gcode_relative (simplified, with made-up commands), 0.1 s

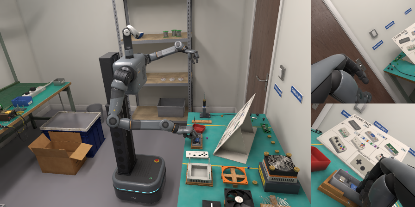R 545 -288 34, 51 7 -86, 86 1 51, 0, tips 23 44 81, 24 48 124, 6 44 75, -13 40 67. L 498 421 356, 37 -22 -90, -86 27 -42, 7, tips 16 -29 124, 25 -63 125, 6 -44 75, -13 -40 67. Base. Camera 647 -1534 910, -24 87 -44, 97 23 -8

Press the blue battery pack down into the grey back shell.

T1 G91 G1 X2.6 Y-0.1 Z-0.8
T2 G91 G1 X0.0 Y0.0 Z0.0 A0.0 B0.0 C0.0 S7.5
